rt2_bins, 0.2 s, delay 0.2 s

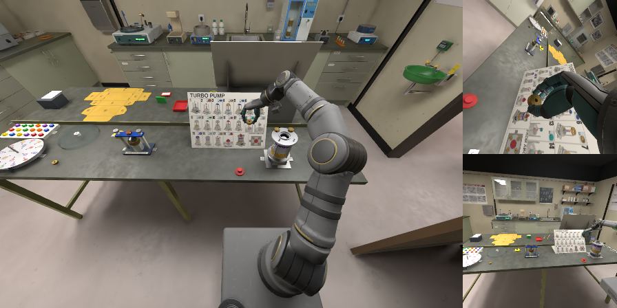R 571 78 257, 2 5 -100, 34 94 5, 21, tips 13 22 105, 20 56 106, 5 56 105. Base. Head 0 50. Camera 17 158 687, 64 0 -77, 0 -100 0

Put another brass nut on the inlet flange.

0 128 128 128 128 128 128 235 127 128 128 128 128 128 128 129 129 128 95 128 128 128
